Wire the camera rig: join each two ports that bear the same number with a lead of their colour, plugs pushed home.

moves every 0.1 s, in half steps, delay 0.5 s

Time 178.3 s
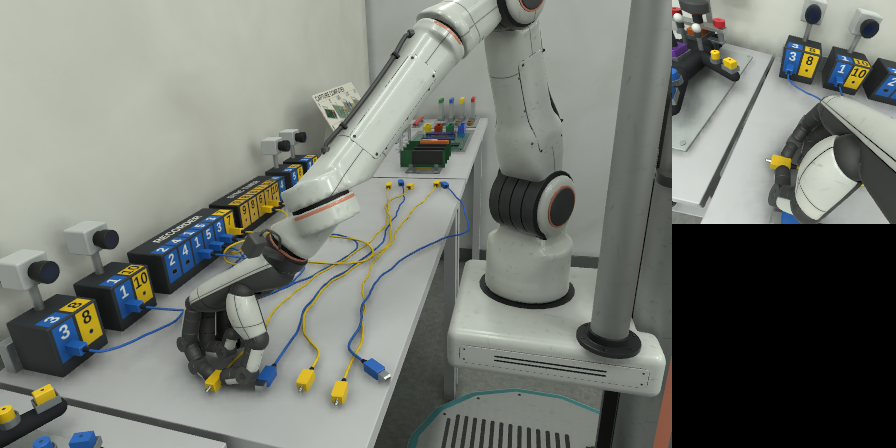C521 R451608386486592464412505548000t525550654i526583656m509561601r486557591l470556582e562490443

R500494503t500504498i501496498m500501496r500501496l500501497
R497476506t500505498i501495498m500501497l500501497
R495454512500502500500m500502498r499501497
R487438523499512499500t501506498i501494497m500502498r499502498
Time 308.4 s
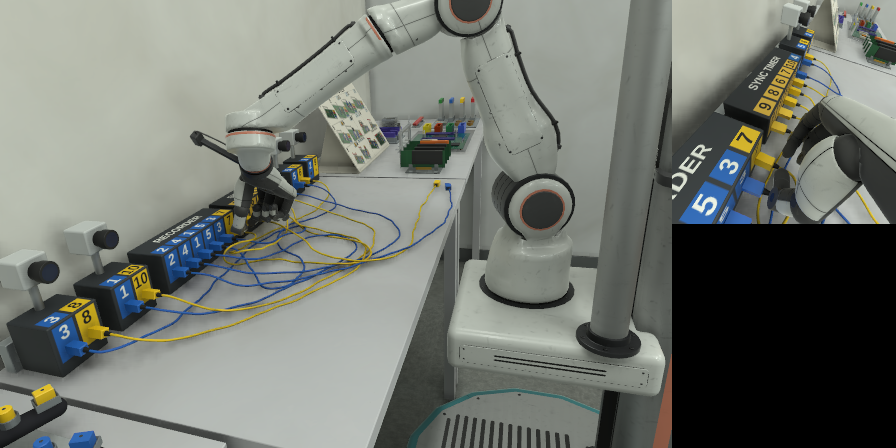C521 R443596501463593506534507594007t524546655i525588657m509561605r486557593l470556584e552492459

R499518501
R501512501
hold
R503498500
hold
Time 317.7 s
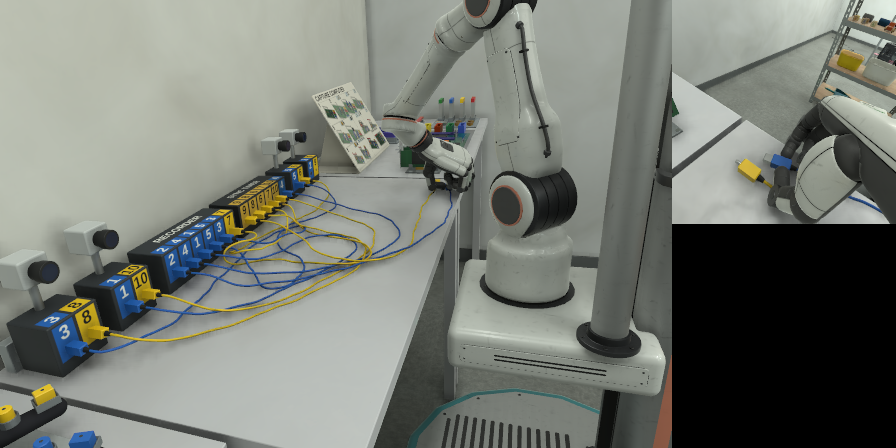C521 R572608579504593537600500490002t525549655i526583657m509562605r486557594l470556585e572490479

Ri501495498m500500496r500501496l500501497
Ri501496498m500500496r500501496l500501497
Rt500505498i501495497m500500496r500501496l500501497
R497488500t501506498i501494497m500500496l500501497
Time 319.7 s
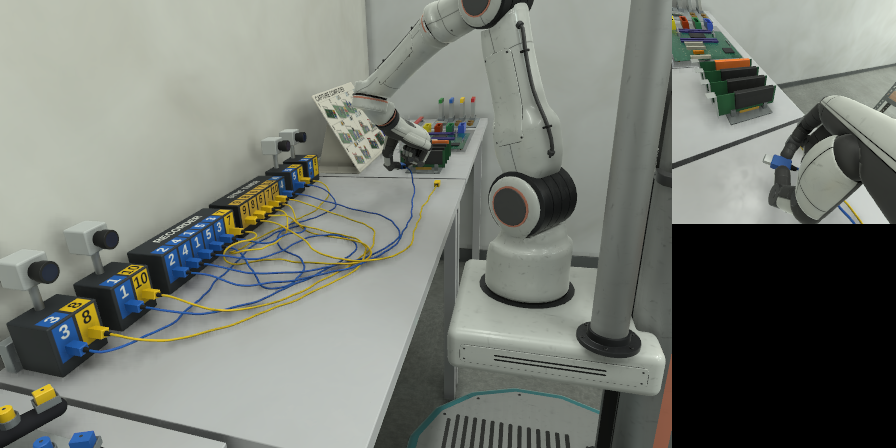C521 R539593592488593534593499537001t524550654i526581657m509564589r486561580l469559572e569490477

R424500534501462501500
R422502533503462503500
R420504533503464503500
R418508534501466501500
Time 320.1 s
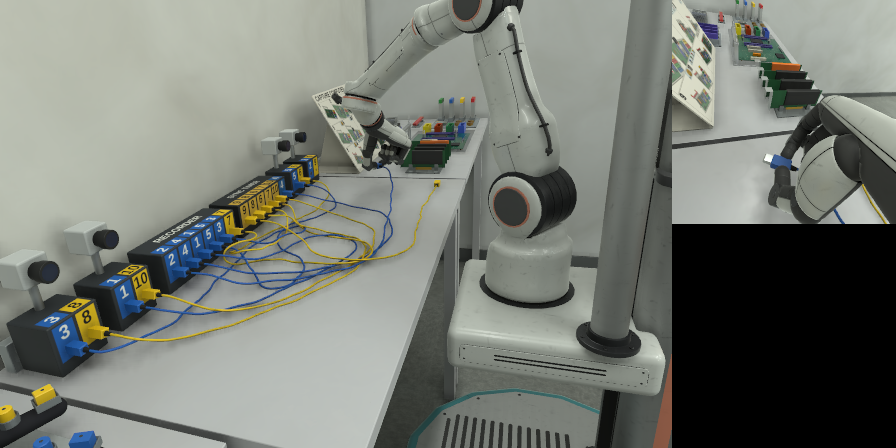C521 R522593599479593530580499560001t524550654i526581657m509564589r486561580l469559572e565491480

R418518534500470503500
R428524529502476504500
R445524523503484503500
R467514513501490501500
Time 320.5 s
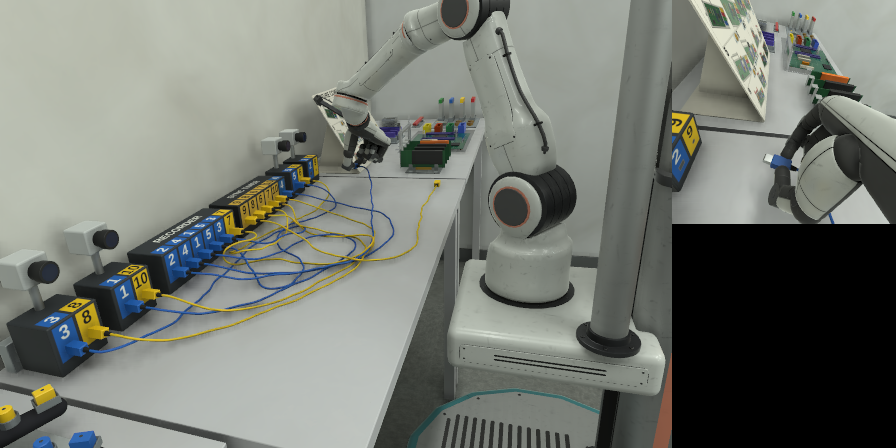C521 R507593605473593524563499578001t524550654i526581657m509564589r486561580l469559572e561494486

R488506505
hold
Rt501509496i502491495
Rt500505498i501494497r499501499
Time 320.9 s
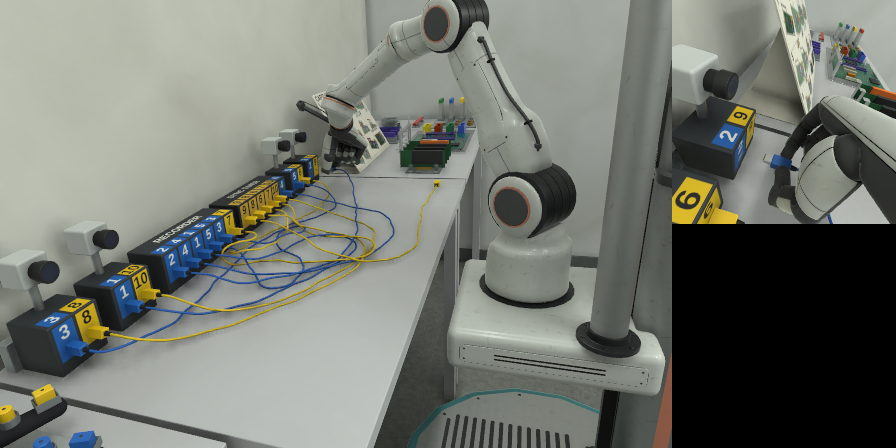C521 R487597612467593516541499591001t524550654i526581657m509564589r486561580l469559572e555499494

R499498499501500501500
R493500502t501506498
R489500503501498501500
R489500503
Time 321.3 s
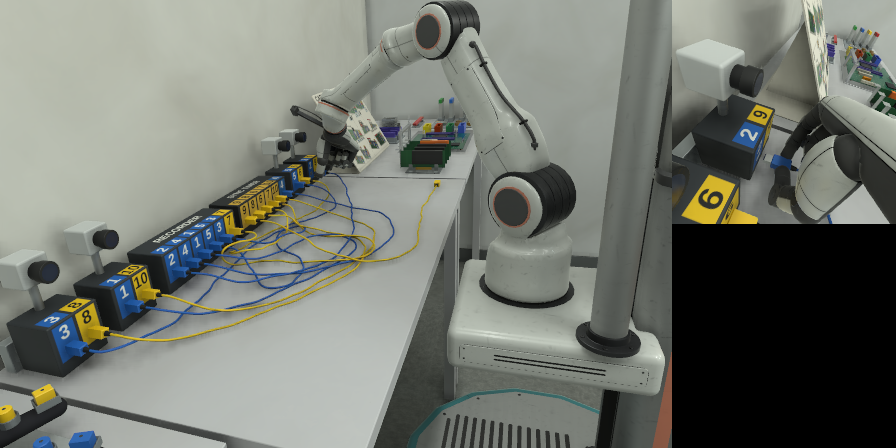C521 R482599614466593515537499593001t524550654i526581657m509564589r486561580l469559572e552501497

R492498503
R493498502
R494496500
R496496499
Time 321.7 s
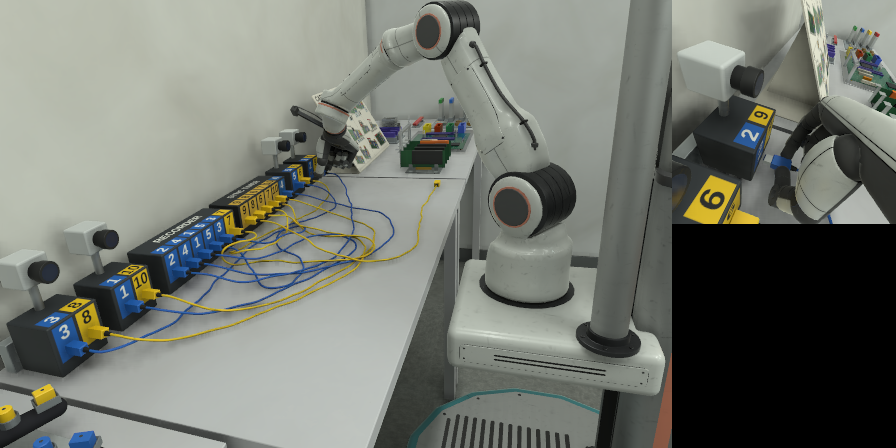C521 R481599615466593515537498593002t524549654i526581657m509564589r485561579l469559572e552502497

hold
hold
hold
R497498500t501509496i502491495m500500501r500500501
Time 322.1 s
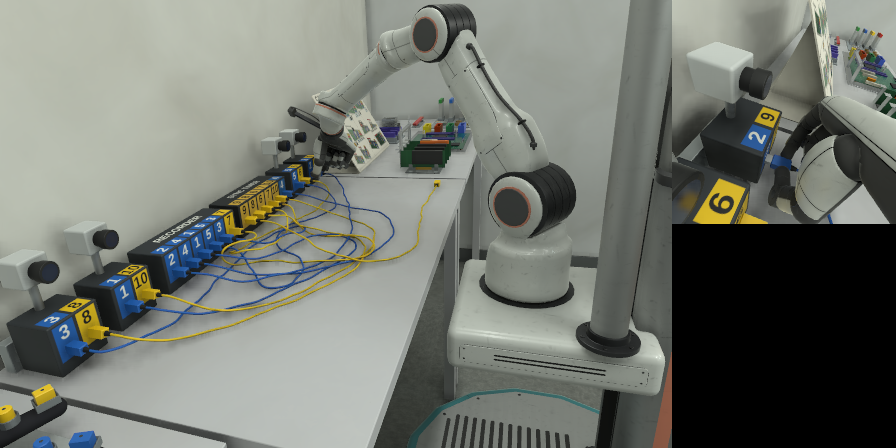C521 R479600616465592515537498593002t524549655i526581657m509564589r485561579l469559572e551503498

R496498502499500501500t501511495i502489494
R493498502t501513495i502488494r501500500
R493498502t502515493i503486492r500500499
R490498499t503517493i503483491m500500499
R489498498t504519491i504481489
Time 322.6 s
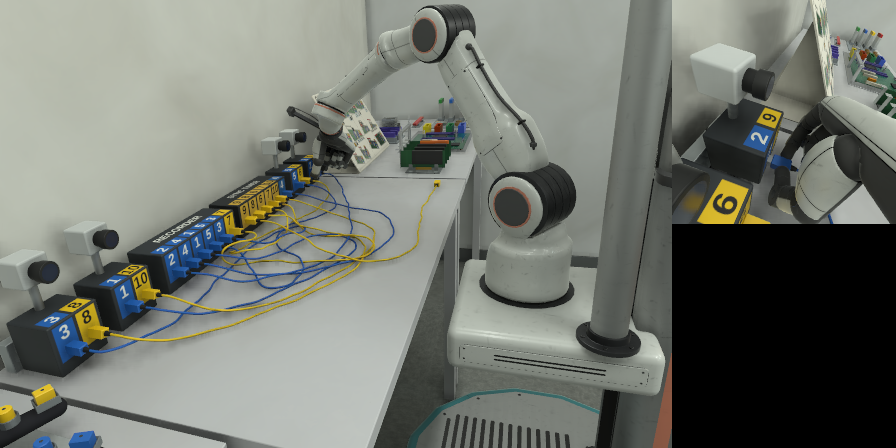C521 R479599616465592515537498593002t524549655i526581657m509564589r485561579l469559572e551503498

R487498499t504522489i505479487
R487496499t504524488i505477486
R487496499500498500500
hold
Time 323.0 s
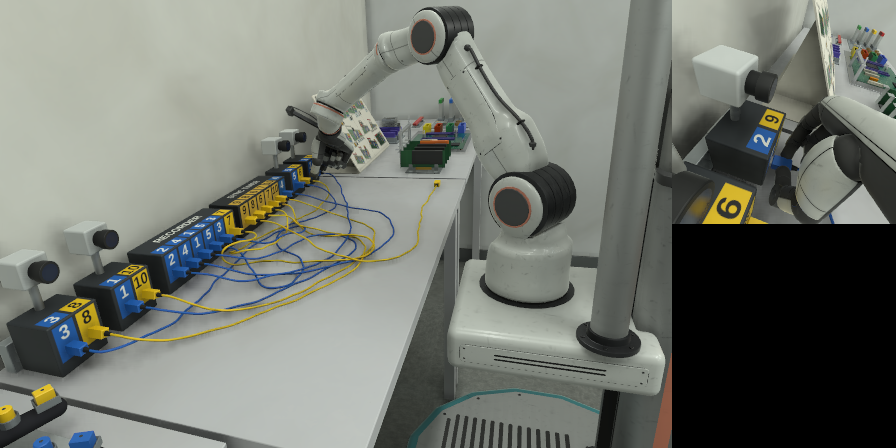C521 R477599616465592515537499593001t524550654i526581657m509564590r486561580l469559572e550503499

hold
R496498499t504518492i504482490
R501498499501500501500t501506498i501493497
Rt499499500i499500500
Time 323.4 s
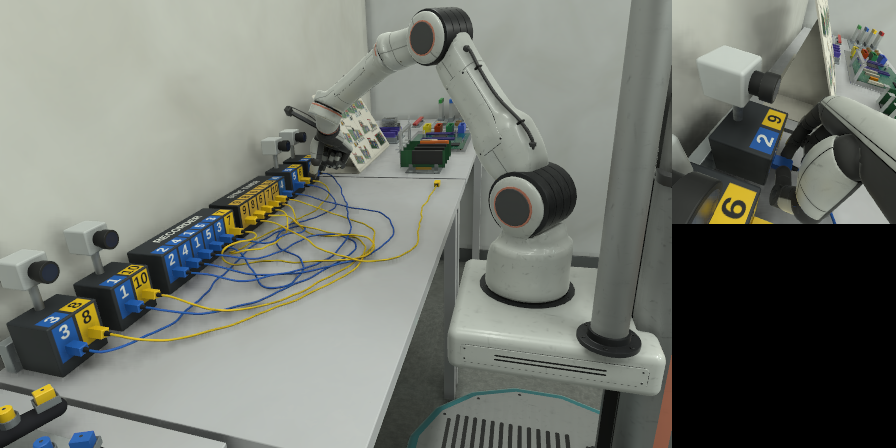C521 R477599616465592515537499593001t523550654i526581657m510564589r486561580l469559572e549504499

R499496499t499498500i497501500
R500498497500500500500t500498500i499502500
R501498499t501498500i499502500
Rt501496500i499504499
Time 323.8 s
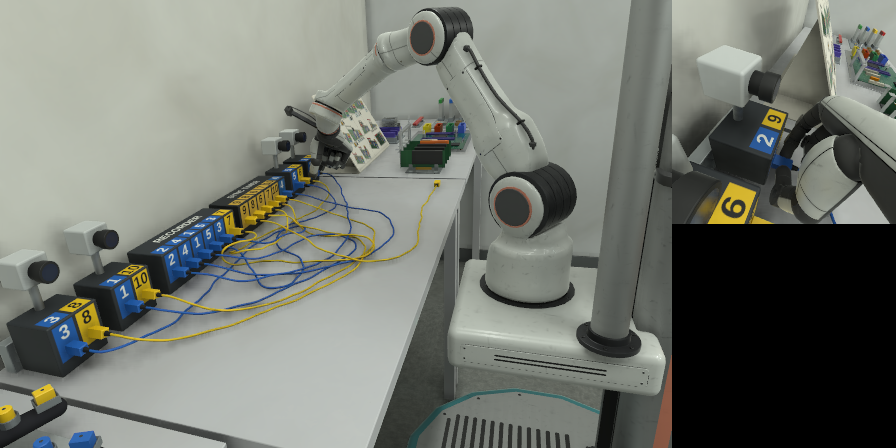C521 R477599616464592515537500593000t524551654i530581657m510564589r486561580l469559572e550504499

Ri499503499
Rt500499500i499503500m500499505r500498503l500499502
Rt501501500i500501500m500498510r501495505l501497508
R503494497t501501500m500497511r500498508l501498505
R512480495m499500509r500499505l502497505
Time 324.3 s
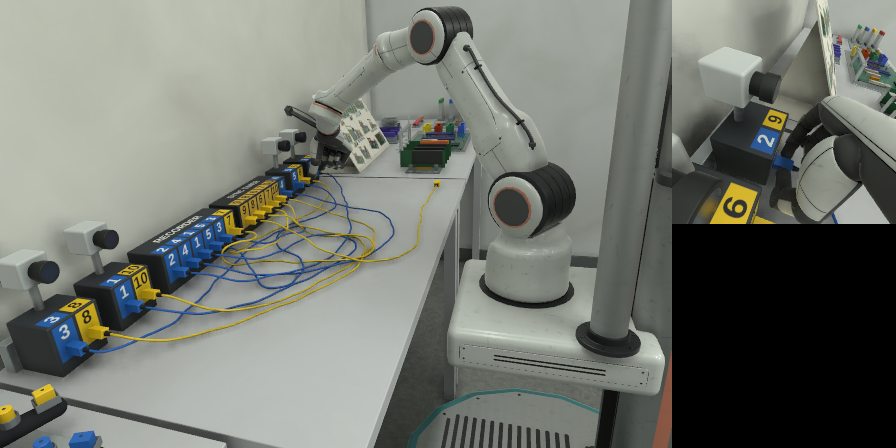C521 R476599616464592515537499593005t522548654i526584658m510564589r486561580l469559572e550504499

R525462490500502500500m499501506r500500504l501498504
R546448482500510500500m500500503r500500503
R562446473500518500500m500500503r500500503l500500503
R568462469500528500500r500500503
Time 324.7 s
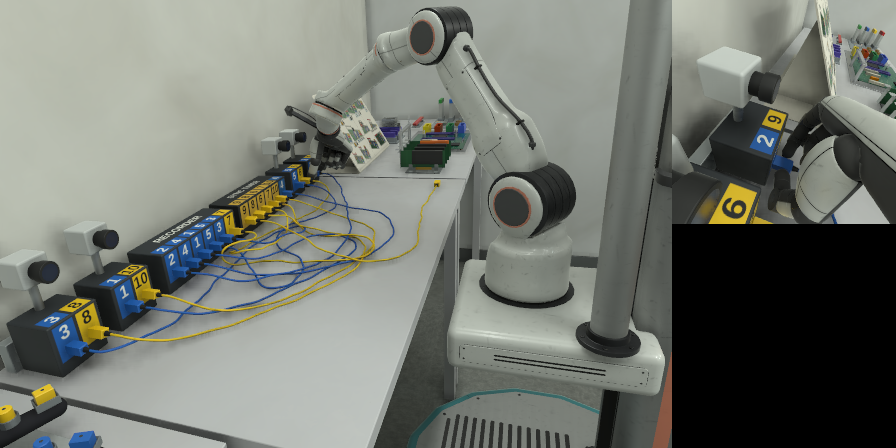C521 R476599616464592515537499593008t523545654i525588657m510562594r486558583l469558575e550504499

R568482469499534499500r500500503l500501502
R564498471499536499500r500500503
R562500473499538499500
R561502471499538499500
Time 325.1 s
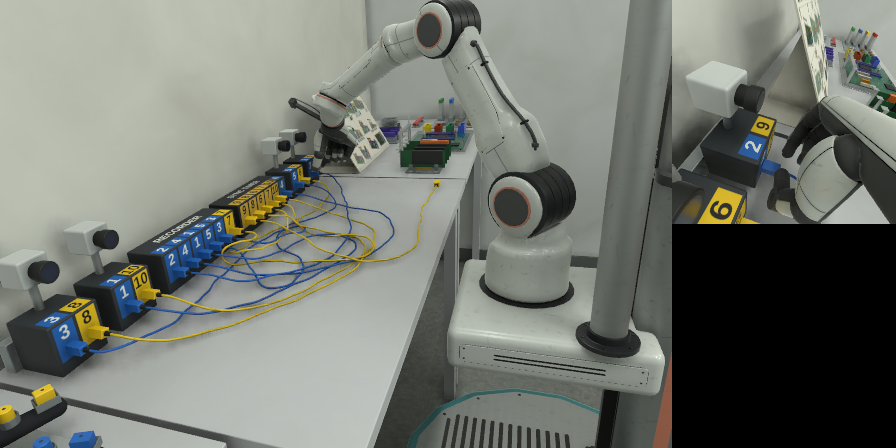C521 R482593615464592516540499592008t524546654i525588657m509561604r486557589l470555582e554500495

R561502471499538499500
R562502473499538499500
R562502473497538497500
R562502473497538497500
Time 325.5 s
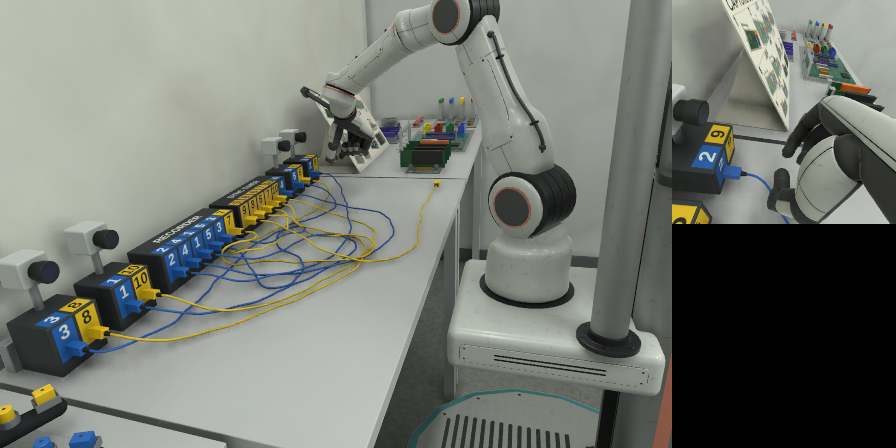C521 R496588609468592524560500580007t524546654i525588657m509561605r486557593l469555584e559495487

R561502474499538499500
R562502473499538499500
R562502473499538499500
R561502474499538499500
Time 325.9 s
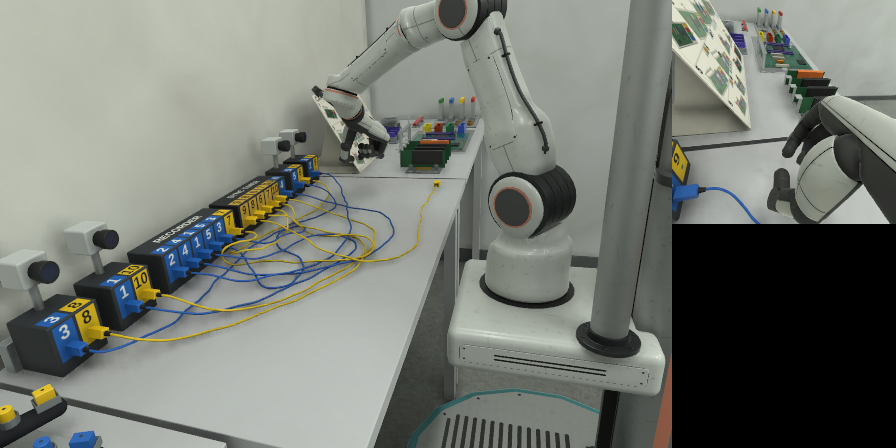C521 R510588603476592532580500560007t524546654i525588657m509561605r486557594l469555584e561493484

R561502474499538499500
R562504475499538499500
R564508474497538497500
R568514472497538497500
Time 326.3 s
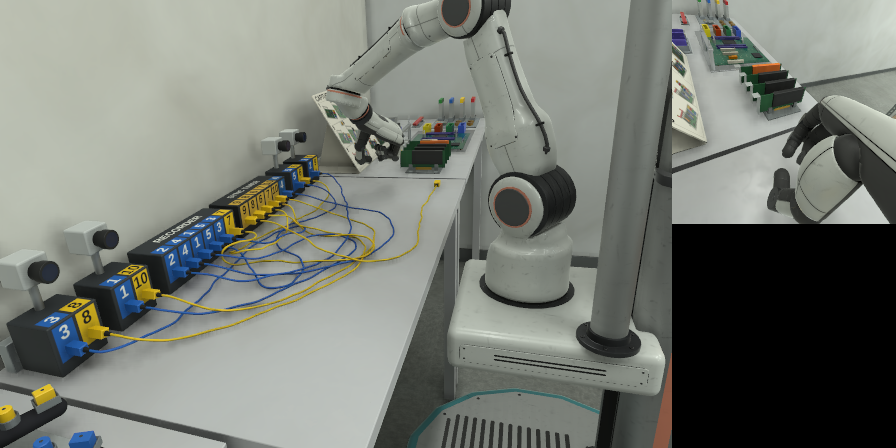C521 R523589598485592536593501536007t524546654i525588657m509561605r486557594l469555584e562493483

R572522471499538499500
R578532470499536499500
R578540470499532499500
R564538474499524499500
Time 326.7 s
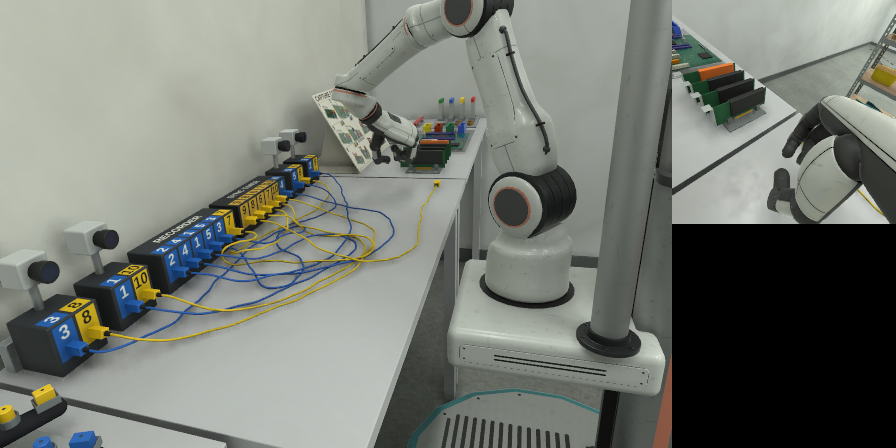C521 R537589593495592539600501509007t524546655i525588657m509561605r486557594l469555584e563492483

R546532479499518499500
R523516489
R508504497
R501498499
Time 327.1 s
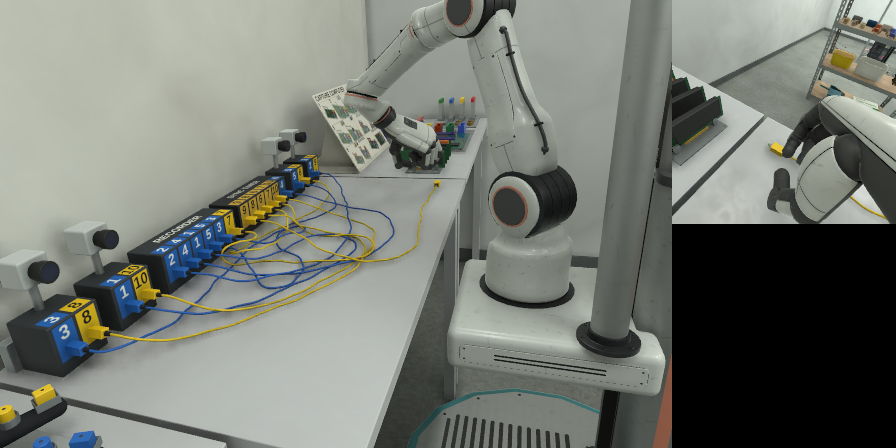C521 R553594587506592538598501482007t524546655i525588657m509561605r486557594l469555584e565493485

hold
hold
hold
hold
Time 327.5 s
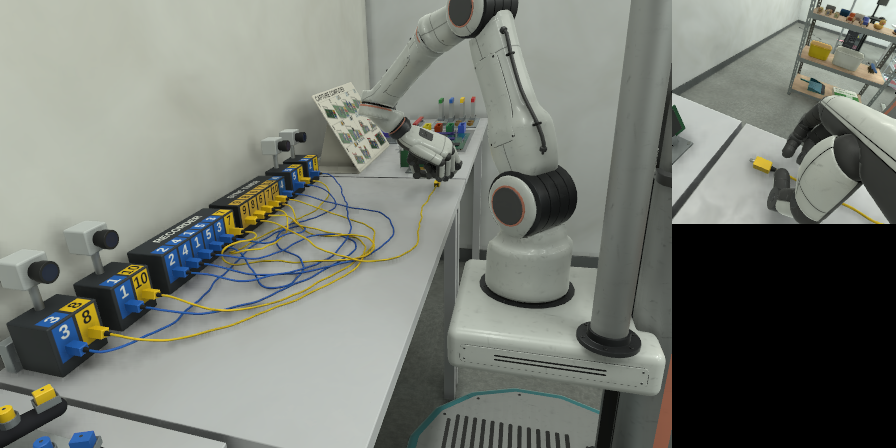C521 R563600583511593536595501469007t524546654i525588657m509561605r486557594l469555584e566493487

R499500499
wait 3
R506504511500502500500
R510512525
R511522529500502500500
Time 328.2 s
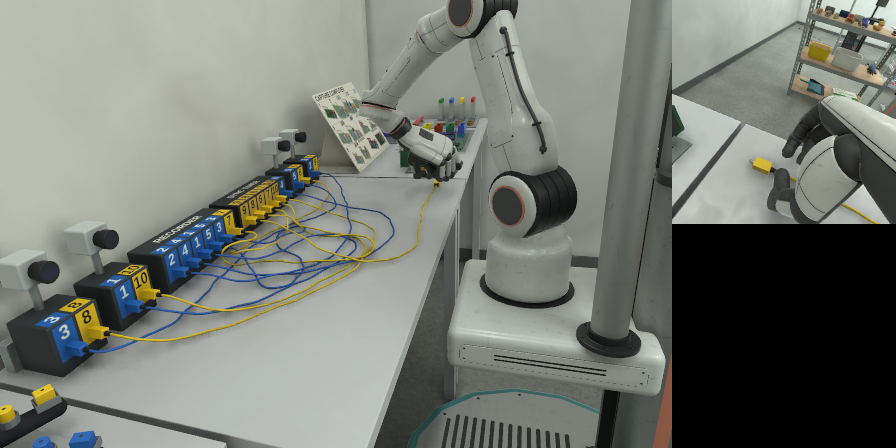C521 R564600583512593536595500469007t524546654i525588657m509561605r486557594l469555584e566493487

R508526524
R506524514
R502520504
R500512500
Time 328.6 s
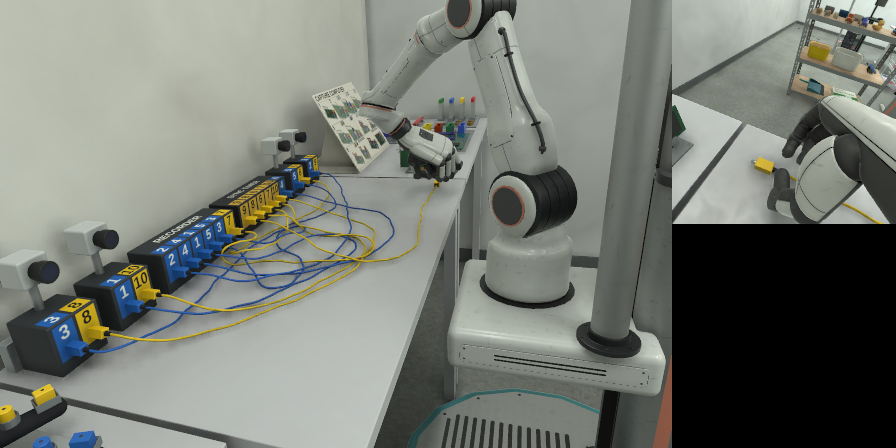C521 R564601584512593536595500468007t524546654i525588657m509561605r486557594l469555584e565493488

hold
hold
Rt500502500i500497500
Rt500504500i500495500
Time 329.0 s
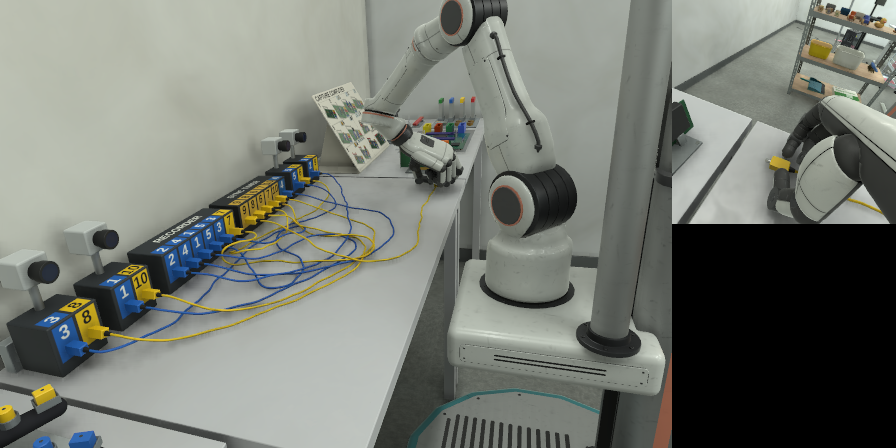C521 R566607589512593535595500467007t524546654i525588657m509561605r486557594l469555584e564496493

hold
Rt500503500i500495500
Rt500498500i500499500
Rt501502499i501497498m500500498r500500498l501500499
Rt501506497i501494496m500499495r500500496l501501496
Rr500500496
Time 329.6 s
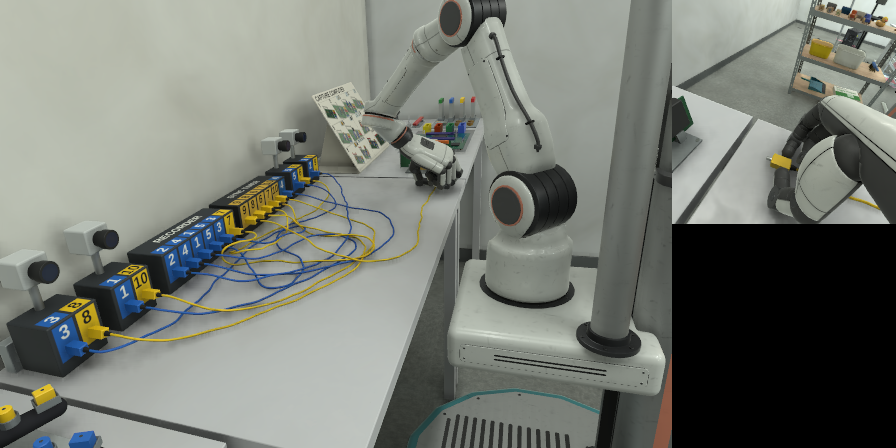C521 R566608589512593536595500468004t524548654i525585657m509561605r486557594l469555584e564497494

Rt500503499i500497499m500500495r500500496l501501496
Rt500501500i500498500m500500495r500500496l501501497
Rr500500496l500501497
Rt500503499i500496499m500500496r500501496l500501497
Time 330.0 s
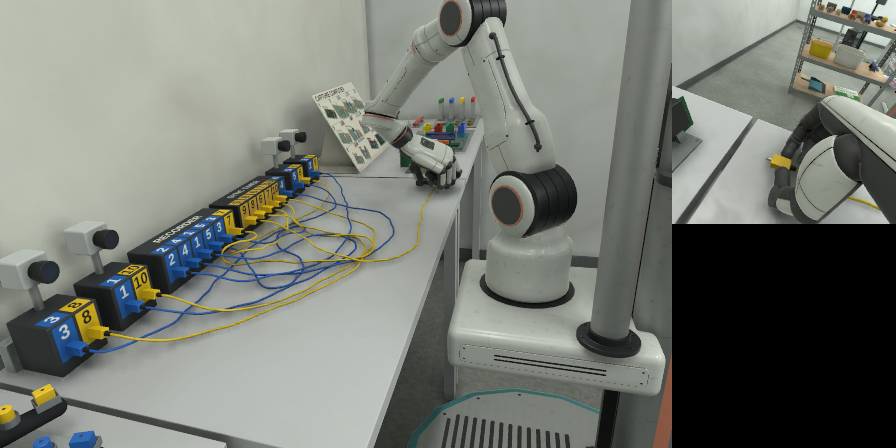C521 R566608589512593536595500468003t524548654i526583657m509561605r486557594l470556584e564497494

Ri501496499m500500496r499501496l500501497
R500494497t501505498i501495498m500501496r499501496l500501497
R497474500m500501497l500501497
R489452503t501506498i501495497m500501497r500502497
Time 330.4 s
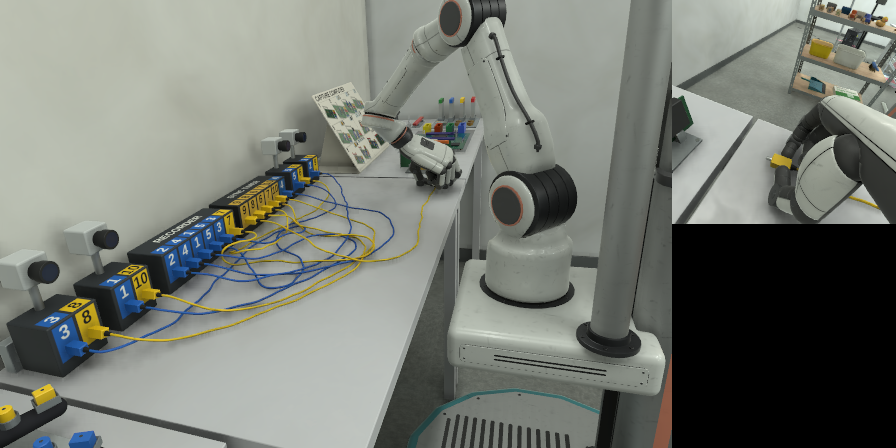C521 R566608589512593536595500468001t524550654i526583656m509561598r486557588l470557579e564497494

R471436511499490501500i501494497m500502498
R457436518499480501500m500502498l500500499
R447454523499472504500t501507497i501493497r499502499
R443480524499466504500t501509497i502492496
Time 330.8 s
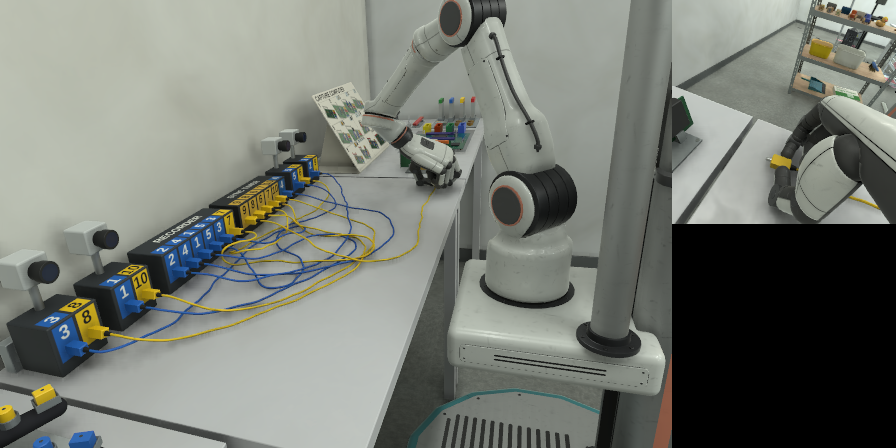C521 R566607589512593536595500468001t524549654i526582657m509561593r486558583l469558575e564496494

R442494526499462504500t501510496i502491496
R442498526497462506500t501511496i502489495
R443500527499462507500t502512495i502488494
R443500527499460507500
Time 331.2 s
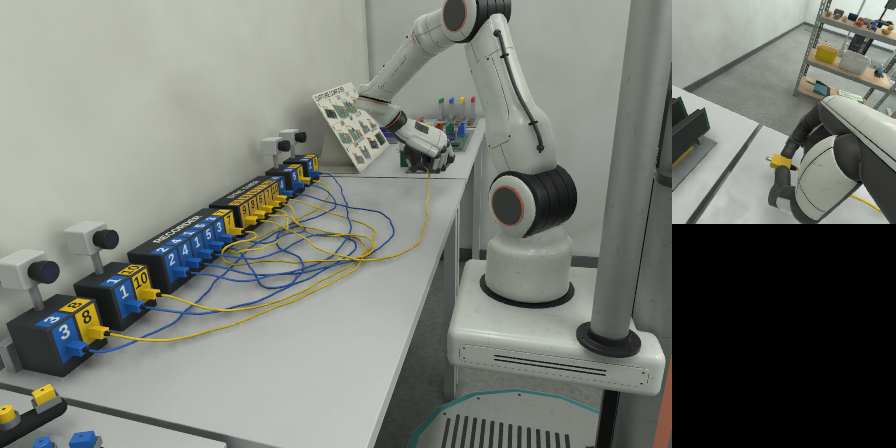C521 R560595591509593536597501475001t525550654i526582656m509563590r486559580l469559573e564495490

R445498526499462507500
R445496526499462507500
R443498527499462507500
R443500527499462507500
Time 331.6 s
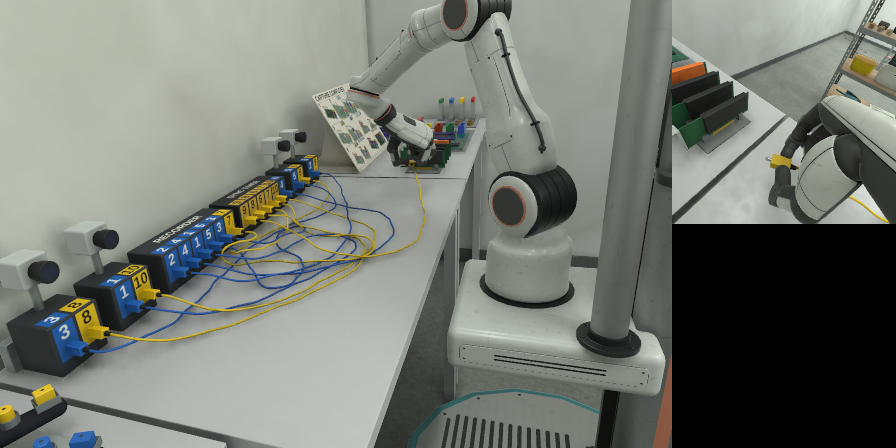C521 R547593597497594534600503501001t524551654i526582657m509564589r485561580l469559572e564494488

R443500527499462507500
R442498529499462507500
R443498527499462507500
R442500529499462507500
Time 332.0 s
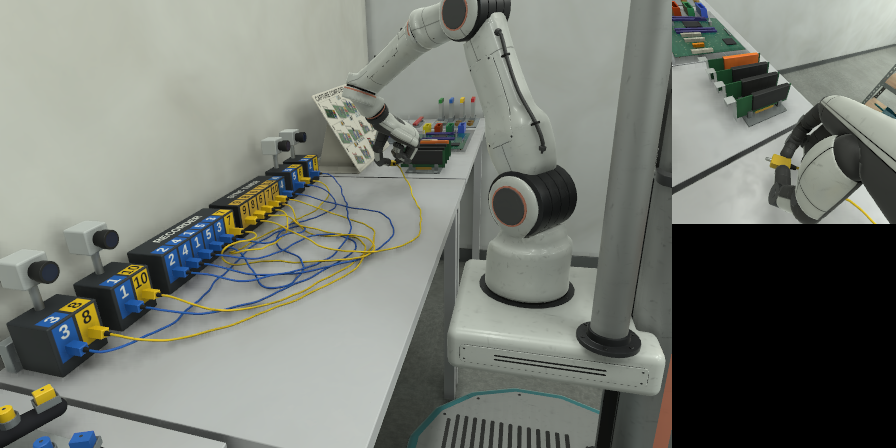C521 R533593603483594530595508529001t525551654i527582657m509564589r485561580l469559572e563494488

R445500528499462507500
R444500530499462507500
R441500530499462507500
R435506530499462507500
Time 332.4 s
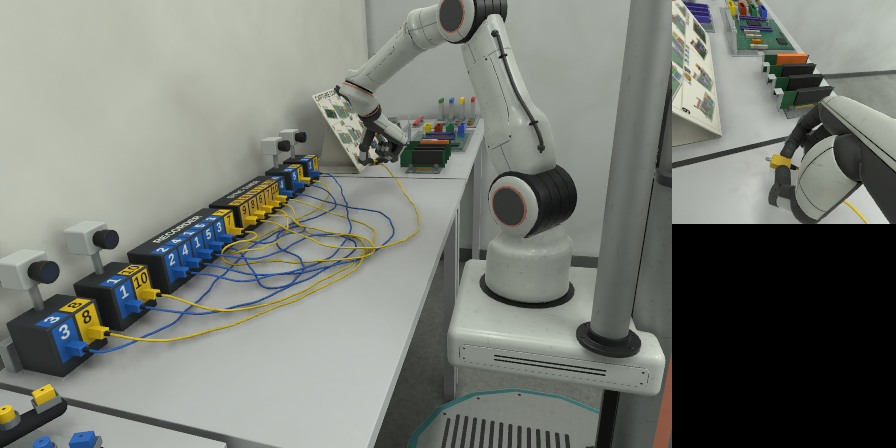C521 R520593609473594522583512554001t525551654i527582657m509564589r485561580l469559572e562495490

R430514534499464507500
R427522534499468507500
R438524527500476506500
R453522520500484506500
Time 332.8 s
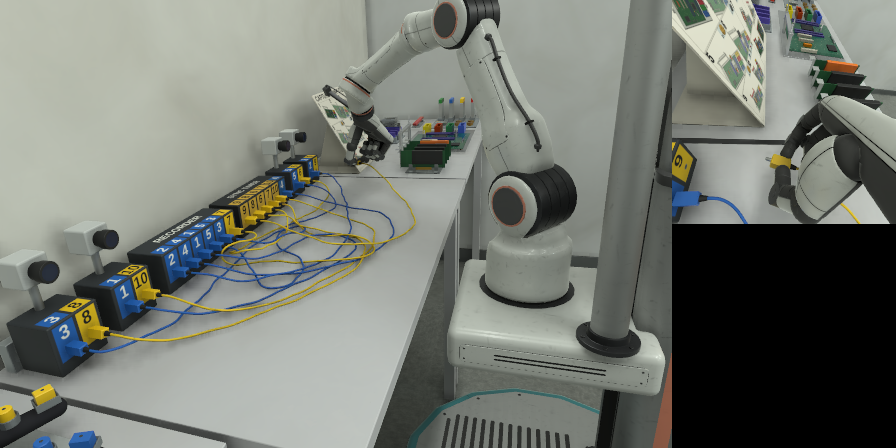C521 R507593614464593511564516575001t525551654i527582657m509564589r485561580l469559572e560498495

R475512510
hold
hold
Rt502508497i501492496r500501499
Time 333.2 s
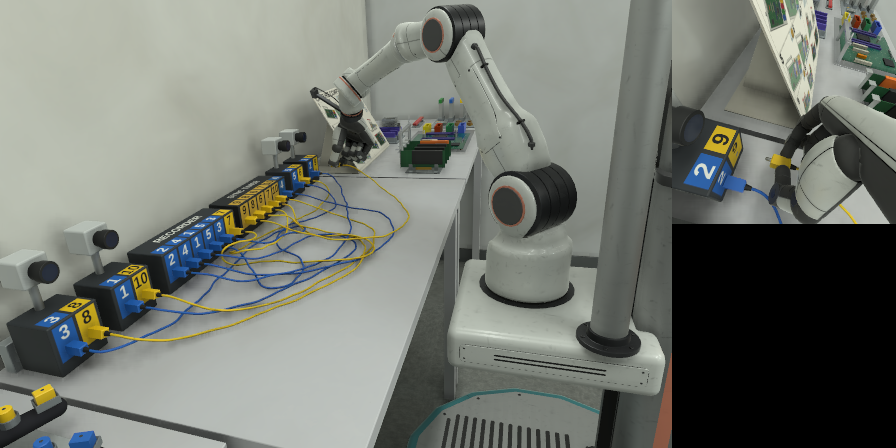C521 R491596621460592499542519589001t525551654i527582657m509564589r485561580l469559572e556504504

Rt502505498i500495497m500500499
hold
Rt501505498
Ri501494498
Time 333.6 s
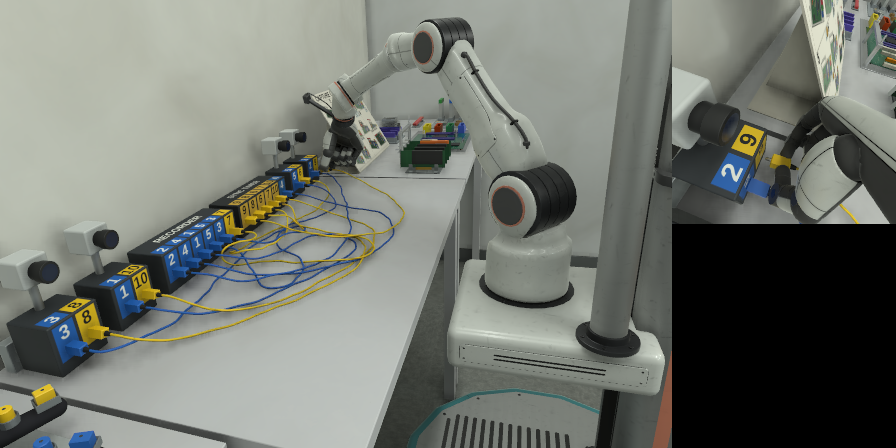C521 R484599624459591495534520592001t525551654i527582657m509564589r485561580l469559572e553508508

hold
hold
R497498500499496499500
R492498503499494499500
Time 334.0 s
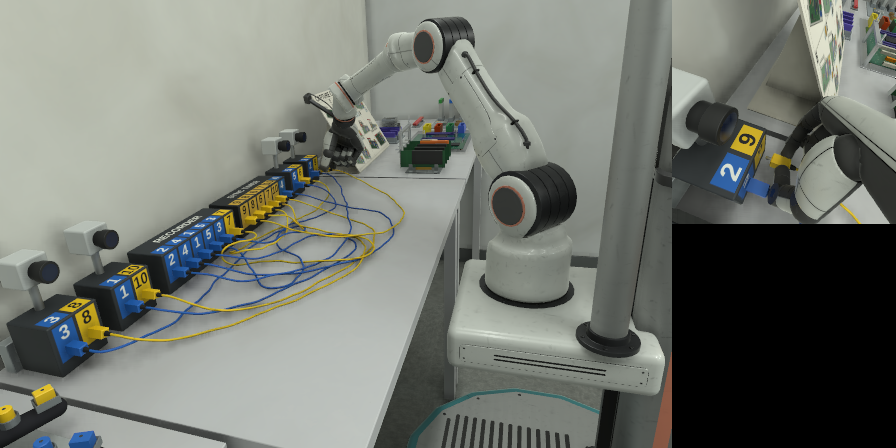C521 R485599623458591496535520592001t525550654i526582656m509564588r486561579l469559572e553508508

R490498502
R492496500500498500500
R492496500
R493498502
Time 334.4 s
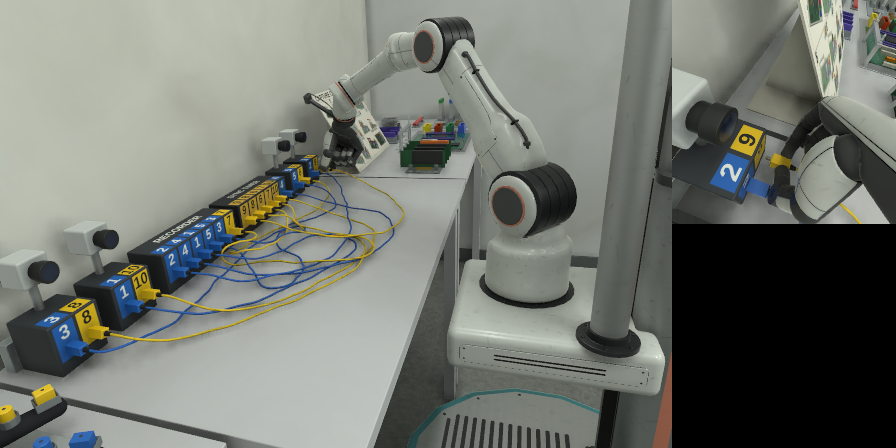C521 R485599624458591496535520592002t525550654i526582657m509564588r486561579l469559572e553508508

hold
Rt501506497i501493496m500500501
Rt501508497i501492496
Rt502509496i502491495
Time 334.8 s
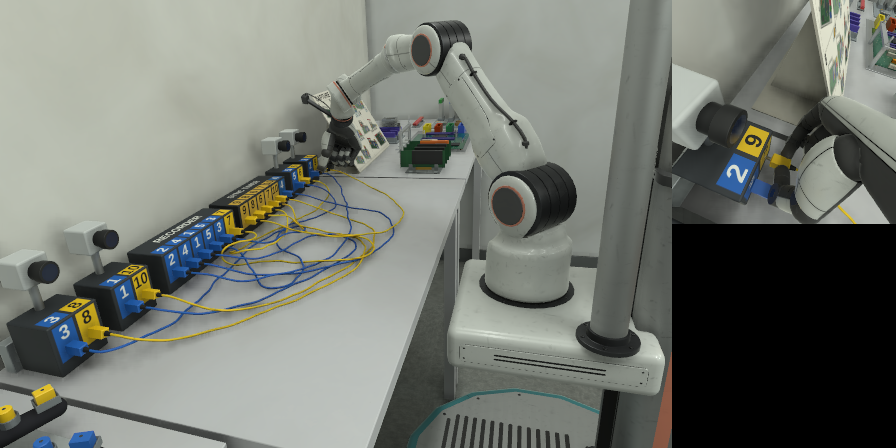C521 R483599624459591494532521592002t525550654i526582657m509564588r486561579l469559572e552510509

Rt502512495i502488494
R497498497501504499500t503520490i504481489m500500501r500499501l501500501
R496498499501506499500t503523488i504478487
R493498499i505478487l501500500
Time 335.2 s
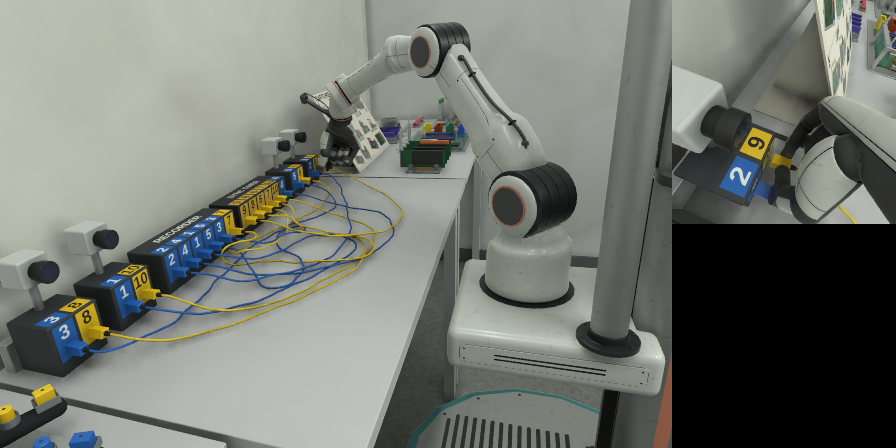C521 R482599625459591494532521592001t525550654i526582657m509564588r486561579l469559572e552511510

R493498499m500500499r500501499
R489498498i503477486
R487498496t505523488i505477486
R486498498
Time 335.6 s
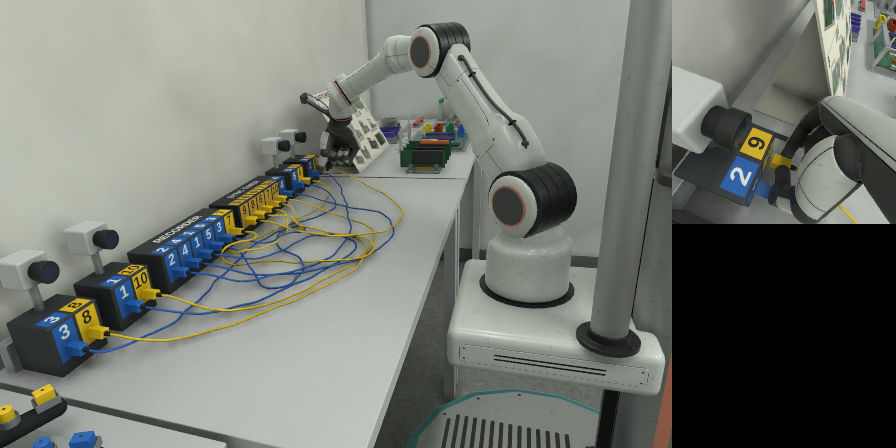C521 R482599625459591494533521592001t525550654i526582656m509564589r486561580l469559572e551511510

R486498498
hold
hold
hold
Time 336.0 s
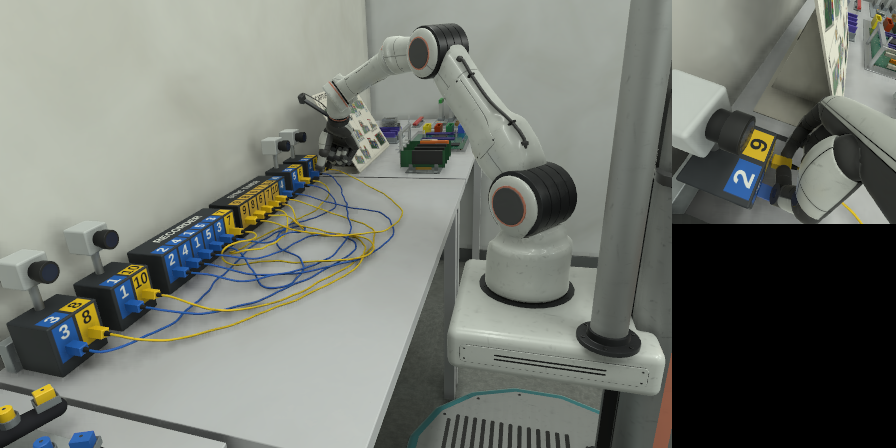C521 R481599625459591495535521591001t523551654i526582657m509564589r486561580l469559573e551511510

R499498499t502512495i502487494
R501498499t500499500i500499500
Ri500501500
R500498497t500498500i500502500
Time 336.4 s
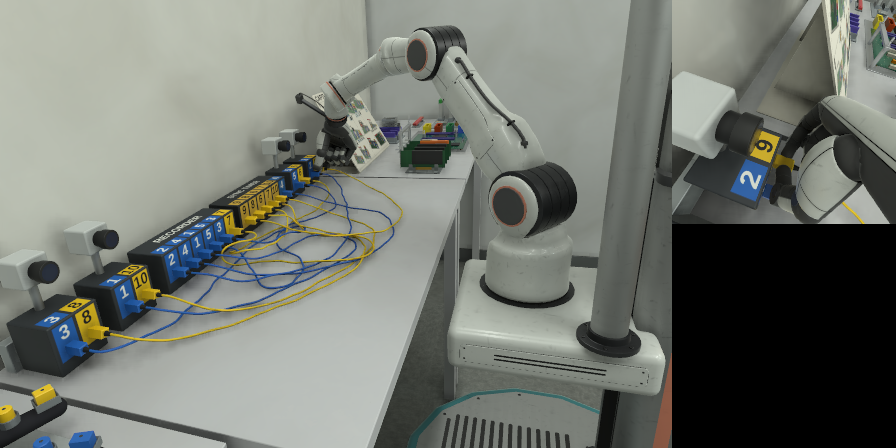C521 R479599625459591495535521591001t524551654i525582657m509564589r486561580l469559572e550512510

Rt500498500i500502500
Rt500497500i499502499
Rt500496500i499503499
Rt500495501i500502500
Rt500496501
hold
R503496497t500495501i500502500m500499503r500499502l500499502
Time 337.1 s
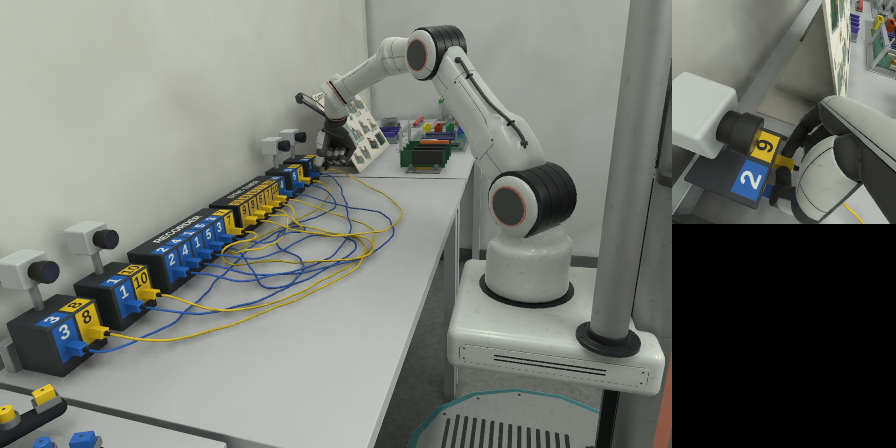C521 R479599625459591495534521592004t523549654i525585657m509564589r486561580l469559572e550512510

R511480494t500488501i499508499m500499508r500500505l501497504
R522460490t499481501i498513499m500497510r500499506l501497507
R537438485t496484507i497514506m500499510r500499504l501499505
R553432480t497493506i498509506m500500508r500496506l500500503
R565440475t498500504r500497505l500500502
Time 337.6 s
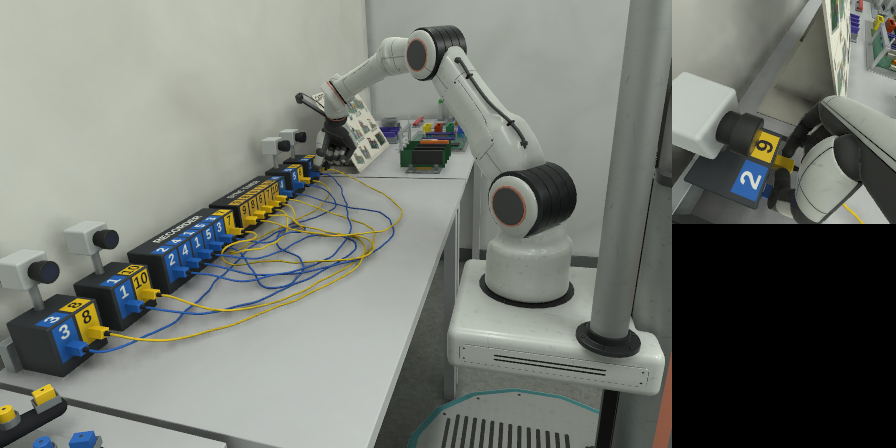C521 R479599625459591495534521592008t524546654i525588657m509564589r486561580l469559572e550512510

R576448472t501502501m500500503r500498505l500500502
R579452469r500500503l501500502
R582454469499500499500r500500503l501500502
R579458469l501500503
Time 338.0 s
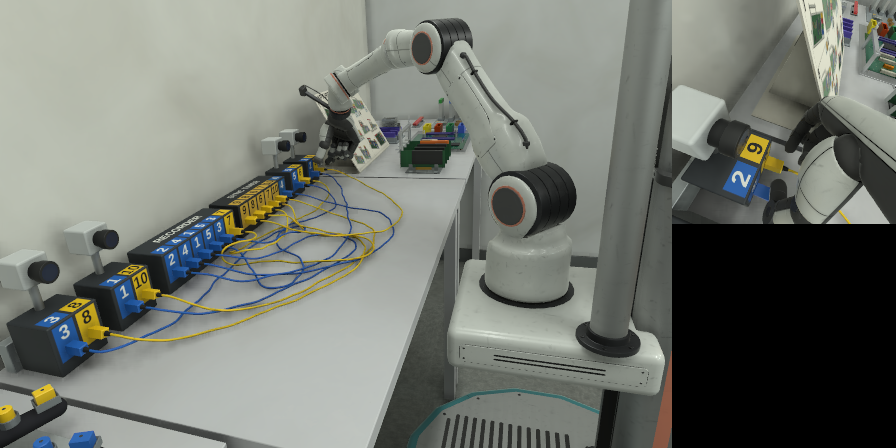C521 R484592624459591495535520592031t523528656i523601658m509561600r486560586l470556579e553508507

R574462472
R558470477l500500502
R540478485
R521490492
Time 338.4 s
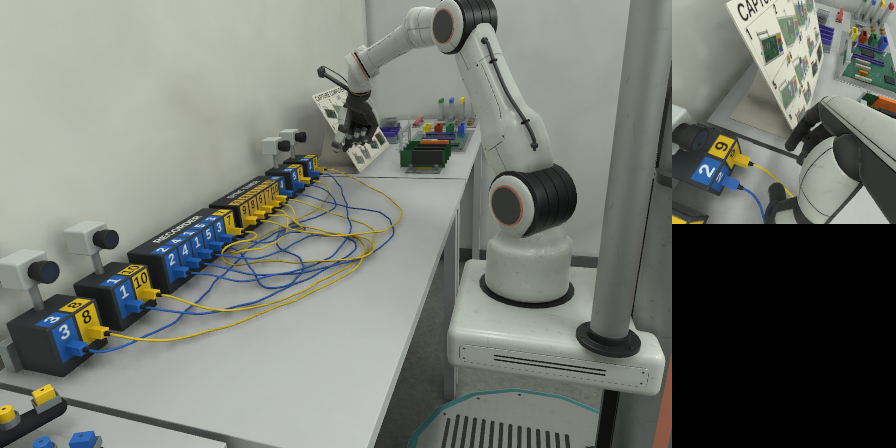C521 R499580618459591496535520592033t522528661i522604662m509562605r486557592l469556581e562499497

hold
hold
hold
hold
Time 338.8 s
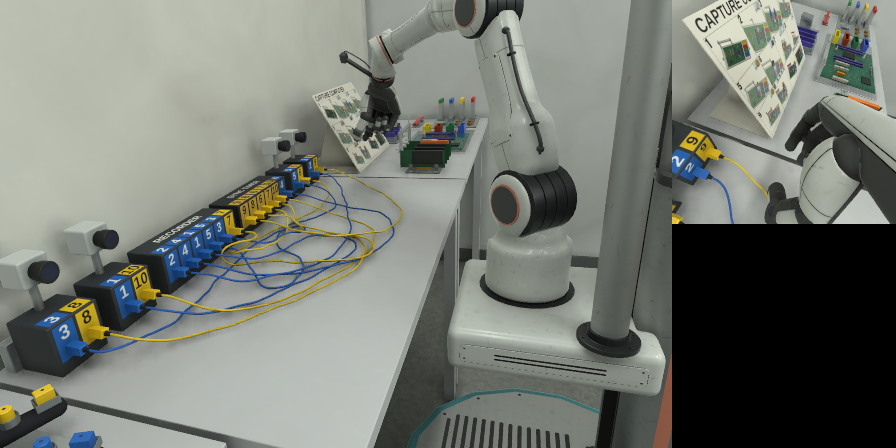C521 R514573613459591496535520592033t522528661i522604662m509561605r486557594l470556584e570493488

hold
hold
hold
hold
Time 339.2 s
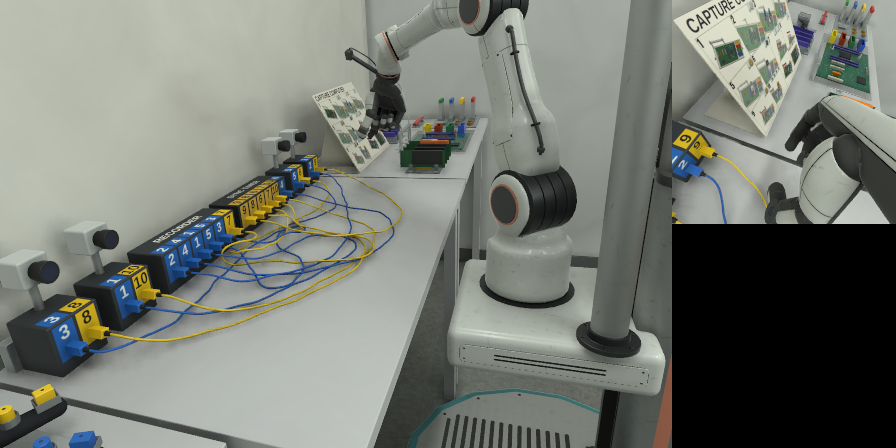C521 R517572612459591495535520592033t522528661i522604662m509562605r486557594l470556585e571492487

hold
hold
hold
hold
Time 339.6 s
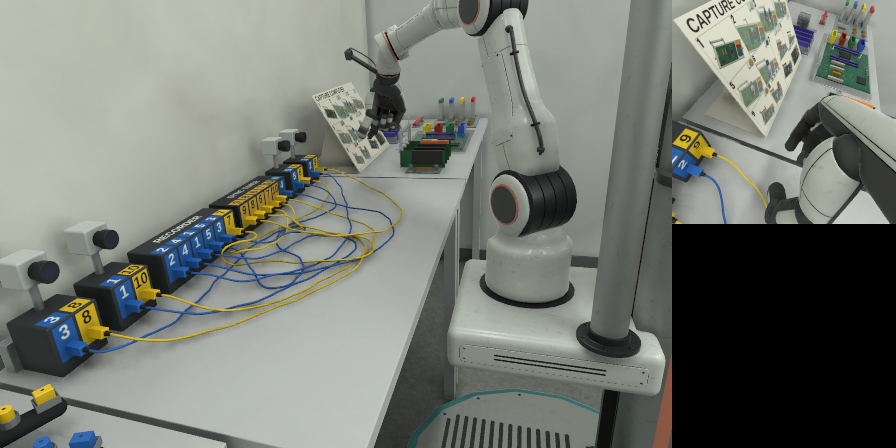C521 R517572612459591495535520592033t522528661i522604662m509561605r486557594l470556585e571492487

hold
hold
hold
hold
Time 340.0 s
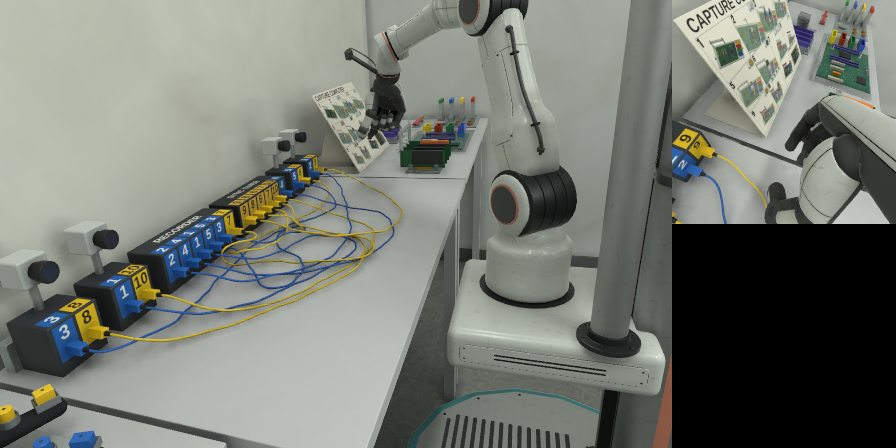C521 R517572612459591495535520592033t522528661i522604662m509561605r486557594l470556585e571492487

done
